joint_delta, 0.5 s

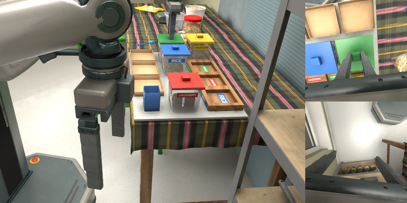R joints 117 65 -103 102 -77 98 -143, 547 -441 245, 0 0 -100, 0 100 0, 128. L joints 109 72 -108 95 -84 90 -142, 554 538 145, -1 0 -100, -27 96 0, 29. Torso joints 597. Base. Camera 682 -825 607, -12 84 -52, 98 17 4

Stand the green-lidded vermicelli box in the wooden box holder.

R500500500499500500500500 L598434530415554625487495 B500500500
